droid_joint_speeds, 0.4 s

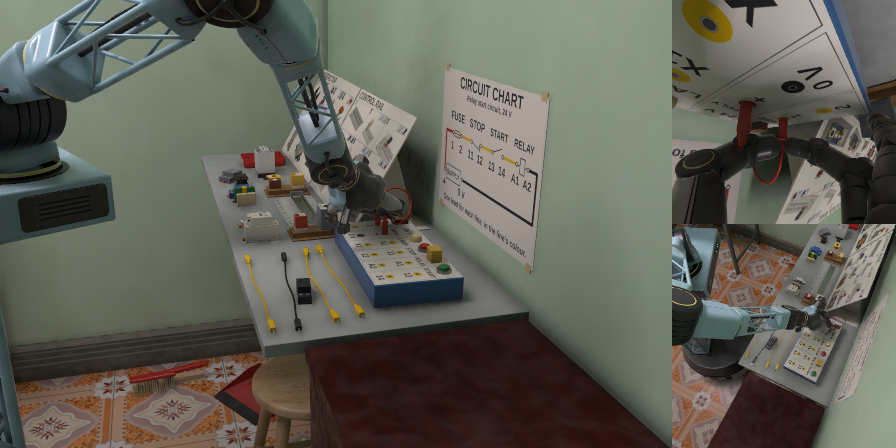R joints 70 62 52 123 -14 -13 -146, 730 -153 79, 72 31 -62, -40 92 0, 3, tips 0 -16 159, 30 105 171, 0 11 161, -30 105 171. Torso joints 568. Camera -226 -1225 565, 58 74 -34, 79 -62 0

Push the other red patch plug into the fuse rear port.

[0.00, 0.00, 0.00, 0.00, 0.00, 0.00, 0.00, 0.84, 0.000, -0.016, -0.003, 0.000, 0.018, -0.015, 0.000, 0.018, 0.004, 0.000, 0.032, -0.026, 0.000]
